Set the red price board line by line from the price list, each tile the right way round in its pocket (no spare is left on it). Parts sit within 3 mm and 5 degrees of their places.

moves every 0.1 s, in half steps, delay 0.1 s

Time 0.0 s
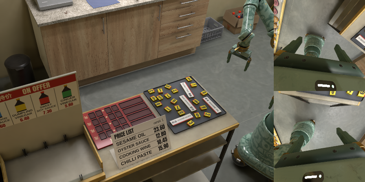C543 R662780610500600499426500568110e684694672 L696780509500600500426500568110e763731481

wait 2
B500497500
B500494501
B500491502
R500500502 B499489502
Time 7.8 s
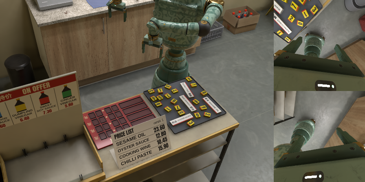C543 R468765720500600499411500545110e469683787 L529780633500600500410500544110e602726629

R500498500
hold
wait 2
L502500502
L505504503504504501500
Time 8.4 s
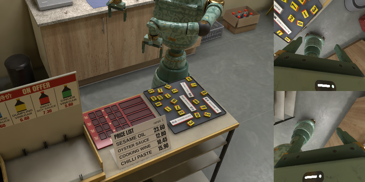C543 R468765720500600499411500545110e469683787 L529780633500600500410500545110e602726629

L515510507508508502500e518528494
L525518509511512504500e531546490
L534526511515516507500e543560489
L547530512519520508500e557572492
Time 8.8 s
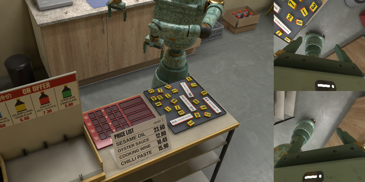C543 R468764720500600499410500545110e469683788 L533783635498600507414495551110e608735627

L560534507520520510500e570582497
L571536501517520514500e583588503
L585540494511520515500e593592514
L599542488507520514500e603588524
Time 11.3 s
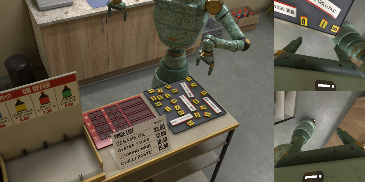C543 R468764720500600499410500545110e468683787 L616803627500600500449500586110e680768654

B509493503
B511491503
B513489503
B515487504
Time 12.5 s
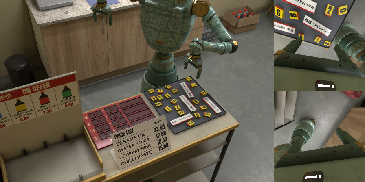C543 R440764701500600499408500540110e438683768 L592803616500600500445500583110e655768645

B531474509
B532473509
B533472509
B534471510
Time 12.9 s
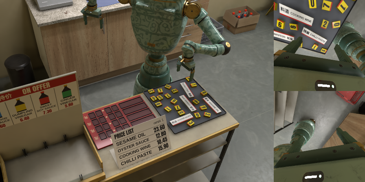C543 R425764689500600499407500538110e420683757 L579803608500600500442500582110e641768640

B534471510
B535471510
B536470510
B536469510
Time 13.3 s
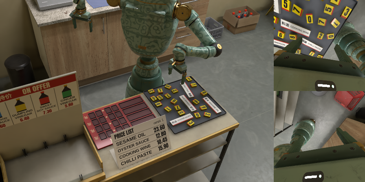C543 R406764675500600499406500534110e402683743 L563803599500600500440500580110e626768633

B536469510
B536470511
B536470511
B535470510
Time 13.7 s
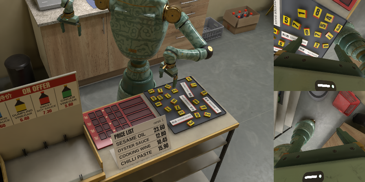C543 R391764662500600499405500532110e383683729 L551803591500600500437500578110e611768626

B535470510
B535471510
B534472510
B533473509
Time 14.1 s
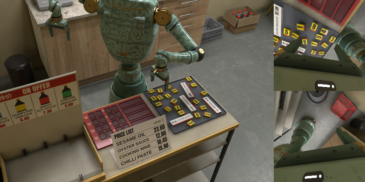C543 R376765648500600499404500529110e365683715 L537803582500600500435500576110e596768619

B532473509
B530474509
B529475508
B528477508
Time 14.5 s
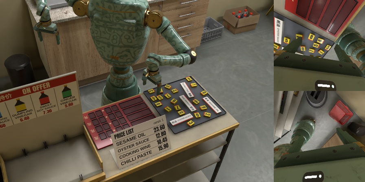C543 R362765636500600499404500526110e350683702 L525803574500600500433500574110e583768612

B526478508
B524479507
B522481506
B521483506
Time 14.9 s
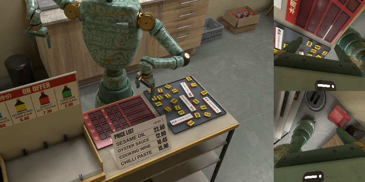C543 R352765625500600499403500524110e338683691 L516803567500600500432500573110e573768607

B519484505
B517485505
B514488504
B512490504
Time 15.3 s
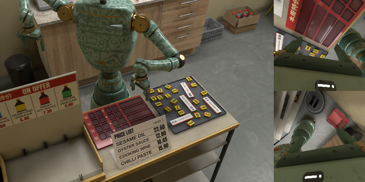C543 R344765618500600499403500523110e330683684 L509803561500600500430500572110e566768602

B510491503
B508493502
B505496501
B503498501
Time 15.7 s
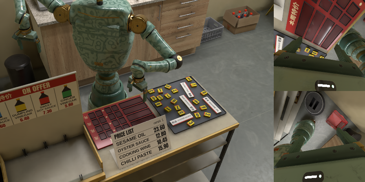C543 R341765614500600499402500522110e326683680 L506803559500600500430500571110e563768600

hold
hold
hold
hold
E511500
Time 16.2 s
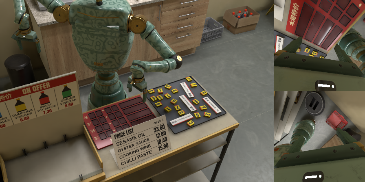C543 R341764614500600499402500522110e326683680 L506803559500600500430500571110e563768600

E535499
E567498
E599497
E626497
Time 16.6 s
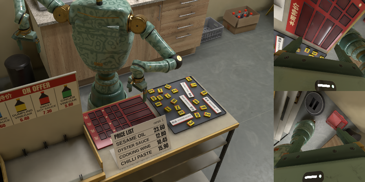C543 R341764614500600499402500522110e326683680 L506803559500600500430500571110e563768600

E643496
E650496
E646496
E631497
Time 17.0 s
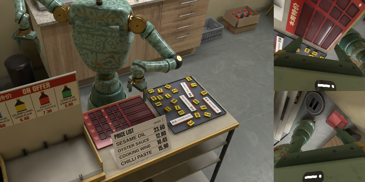C543 R341764614500600499402500522110e326683680 L506803559500600500430500571110e563768600

E606497
E573498
hold
hold
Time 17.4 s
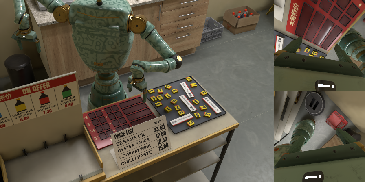C543 R341764614500600499402500522110e326683680 L506803559500600500430500571110e563768600

hold
hold
hold
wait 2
L524504505500492500500
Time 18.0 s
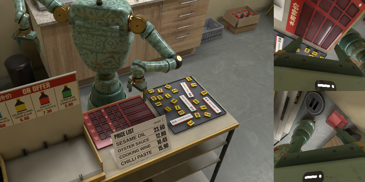C543 R341764614500600499402500522110e326683680 L506803559500600500430500571110e563768600

L553510509500484500460
L585516514500476500460e541488570
L605520516500468500460e540490588
L618524520500464500500e533494599
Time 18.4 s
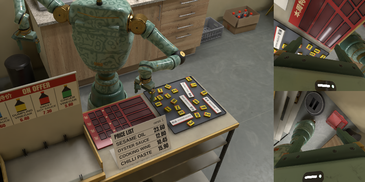C543 R341764614500600499402500522110e326683680 L523806562499600500419499558110e571766614

L627526519500462498500e519504599
L631526520500460498500e502516591
L630526522500460498460e491522580
L630526524501460496478e485524563
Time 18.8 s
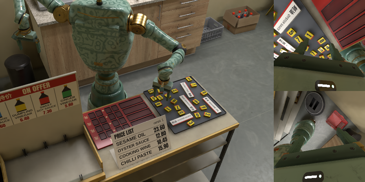C543 R341765614500600499402500522110e326683680 L550812566499600500405499532069e572769634

L630526522501460496500e482522546
L630526522500460498500e482520530
L630528522500460498500e486518516
L630528522500460498500e490514501
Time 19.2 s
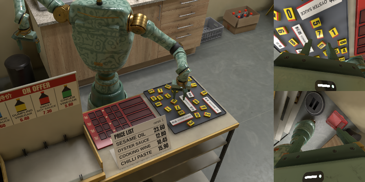C543 R341765614500600499402500522110e326683680 L578818570499600500400499503048e568773641

L628526522500460498500e494508487
L628526522500460498500e499502476
L626528521500460498500
L621526518500462498500
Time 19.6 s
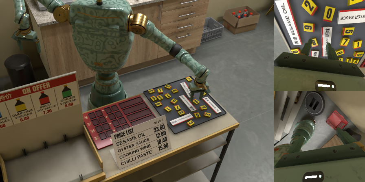C543 R341764614500600499402500522110e326683680 L606823575499600500403499474048e569773636

L611522517500464498500
L589518514500472498500
L561512508498480498500
L532506504
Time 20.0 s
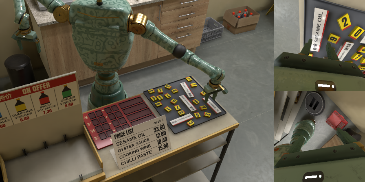C543 R341764614500600499402500522110e326683680 L626827578499600500411499454048e573767627

hold
hold
hold
hold
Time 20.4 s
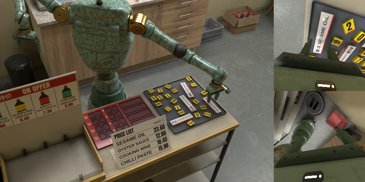C543 R341764614500600499402500522110e326683680 L627828578500600499412500453048e573766626

hold
L494508499
L490518501
L492524501
L496524499
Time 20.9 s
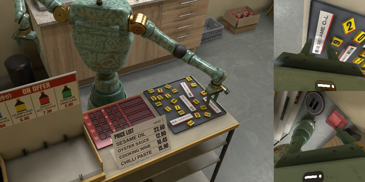C543 R341764614500600499402500522110e326683680 L626830578500600500412500453048e572768626

L500522500
L500516500500500500460
L500508500500498500460
L500500500500500500460
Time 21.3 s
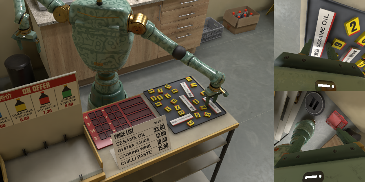C543 R341764614500600499402500522110e326683680 L625834578500600500412500453039e571768625

L500500500500500500490
L500496500500500500490
L500480502500500500490
L496464499500502500500
L475458491500510500500
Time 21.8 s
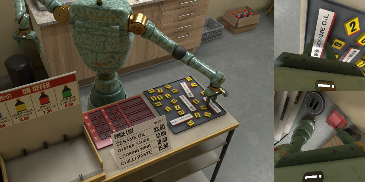C543 R341764614500600499402500522110e326683680 L625832578500600499412500453039e572768627

L450462481500520500500
L421478471502534500500
L396492462502546500500
L379500455500554502500
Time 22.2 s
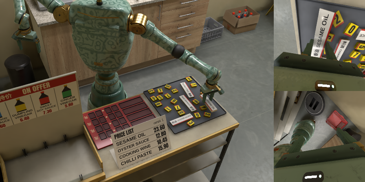C543 R341764614500600499402500522110e326683680 L609825572501600500403501476039e569772632

L373502452500556502500e479526505
L371500452500556502500e481522493
L370500450500556502500e486516484
L369500452502556502500e489512474
